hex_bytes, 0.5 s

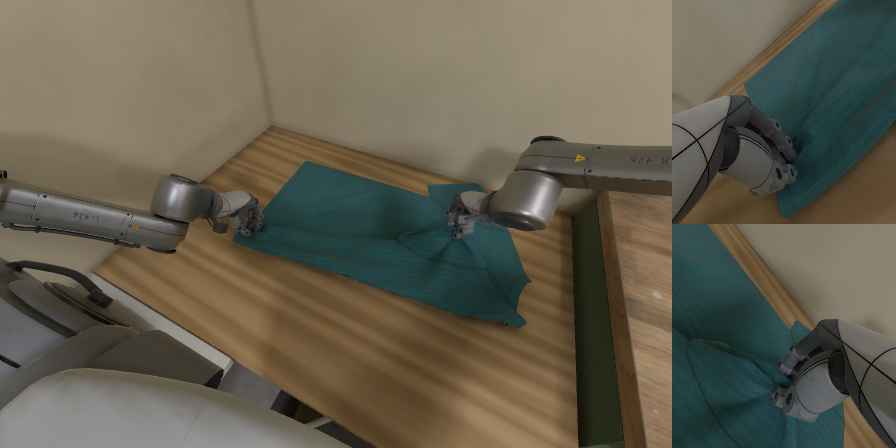R 278 523 428, 0 100 0, -1 0 100, 4, tips 18 43 132, 24 63 135, 6 64 135, -11 60 131. L -222 576 483, 2 100 3, -52 3 -85, 4, tips 17 -41 134, 25 -61 135, 7 -61 135, -11 -57 132. Base. Head 26 49. Camera 595, 0 75 66, 100 0 0

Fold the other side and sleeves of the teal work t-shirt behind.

8666E6648802800860FFF800800800800800800800800800800800800800800800800800800F0D800800800800800800800800800800800800800800800800800
